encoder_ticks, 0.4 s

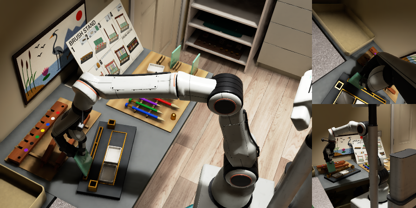R joints -7 13 90 -15 68 -19, 624 109 1038, -33 3 -94, 94 12 -33, 1, tips 21 57 176, 33 80 178, 8 79 177, -15 61 80, -31 59 72. Torso joints 461. Base. Camera 221 838 2159, 13 -67 -73, -96 -26 7
1970,2201,3075,1882,2826,1834,1,21,57,176,33,80,178,8,79,177,-15,61,80,-31,59,72,461,0,0,2048

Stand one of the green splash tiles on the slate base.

1978,2221,3061,1902,2837,1808,0,24,85,165,30,67,172,7,64,170,-15,61,79,-31,59,72,461,0,0,2048
